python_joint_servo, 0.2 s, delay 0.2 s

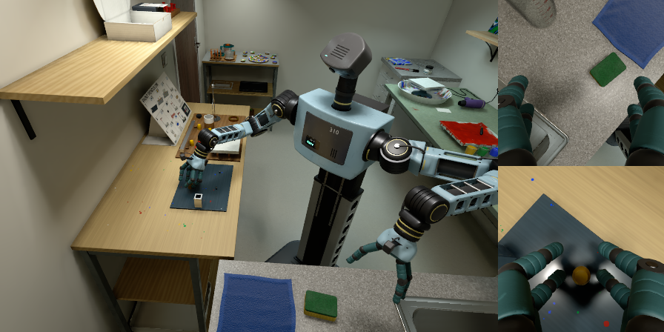R joints -16 42 17 116 -140 72 -78, 459 -423 49, 53 -5 -85, -9 -100 0, 37, tips 19 -27 131, 19 27 131, -19 26 131, -19 -27 131. L joints 59 109 -51 131 -86 67 -68, 402 390 239, 42 -4 -91, -9 -100 0, 112, tips 19 66 131, 19 -66 131, -19 -66 131, -19 66 131. Torso joints 791. Base. Camera 933 460 886, -55 -57 -60, -74 67 4
right.servo_j([-0.286, 0.740, 0.290, 2.033, -2.450, 1.258, -1.358])
right.gripper.move(0.037)
right.move_thumb(0.019, -0.027, 0.131)
right.move_index(0.019, 0.027, 0.131)
right.move_middle(-0.019, 0.026, 0.131)
right.move_ring(-0.019, -0.027, 0.131)
left.servo_j([1.025, 1.899, -0.889, 2.281, -1.500, 1.173, -1.187])
left.gripper.move(0.112)
left.move_thumb(0.019, 0.066, 0.131)
left.move_index(0.019, -0.066, 0.131)
left.move_middle(-0.019, -0.066, 0.131)
left.move_ring(-0.019, 0.066, 0.131)
torso.move(0.791)
base.move(0.000, 0.000, 0.000)

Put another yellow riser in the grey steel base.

right.servo_j([-0.230, 0.796, 0.370, 2.118, -2.365, 1.421, -1.325])
right.gripper.move(0.039)
right.move_middle(-0.019, 0.027, 0.131)
right.move_ring(-0.019, -0.026, 0.131)
left.servo_j([1.025, 1.900, -0.889, 2.281, -1.500, 1.172, -1.187])
